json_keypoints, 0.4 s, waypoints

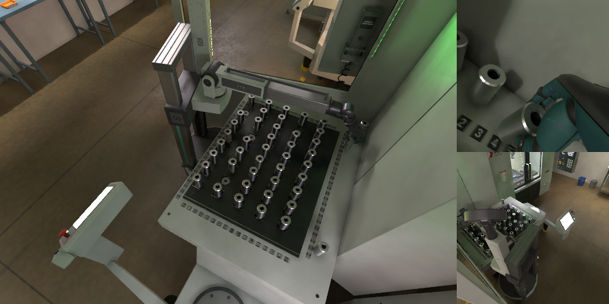R 955 -183 92, 0 -1 -100, 96 -29 0, 40, tips 15 15 122, 24 71 123, 6 70 123, -8 28 66, -17 30 57. Base. Camera 407 -1180 1216, -12 55 -83, 98 22 0
{"arm": {"points": [954.5, -182.4, 212.4, 925.9, -174.5, 92.3, 983.8, -192.0, 92.6], "thumb": [15.5, 15.1, 122.4], "index": [24.3, 71.0, 123.0], "middle": [6.2, 70.2, 123.1], "ring": [-8.1, 28.4, 65.8], "little": [-16.9, 30.4, 57.1]}, "base": [0.0, 0.0, 0.000]}

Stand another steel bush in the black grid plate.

{"arm": {"points": [912.3, -205.6, 293.4, 890.8, -199.8, 173.2, 934.6, -213.0, 173.5], "thumb": [18.0, 47.1, 112.7], "index": [21.8, 53.4, 118.6], "middle": [5.2, 51.6, 115.6], "ring": [-8.1, 28.4, 62.8], "little": [-16.5, 30.4, 57.2]}, "base": [0.4, 0.0, 0.001]}
